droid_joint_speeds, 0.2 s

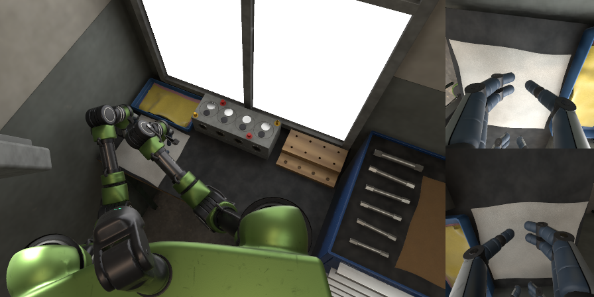R joints -37 31 84 -39 -98 -120, 583 67 63, 1 -1 -100, -82 57 -1, 16, tips 0 -17 145, 12 16 147, -12 16 147. L joints 2 29 88 23 -83 147, 678 197 64, 1 -1 -100, 82 -58 1, 16, tips 0 17 145, 12 -16 147, -12 -16 147. Torso joints 539. Base. Camera -48 -148 1247, 44 0 -90, -15 -99 -7

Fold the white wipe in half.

[0.00, 0.00, -0.01, 0.02, -0.01, 0.00, 0.87, 0.000, 0.000, 0.000, 0.000, 0.000, 0.000, 0.000, 0.000, 0.000, 0.00, -0.01, 0.01, 0.00, 0.00, 0.00, 0.87, 0.000, 0.000, 0.000, 0.000, 0.000, 0.000, 0.000, 0.000, 0.000, 0.000, 0.000, 0.000, 0.00]
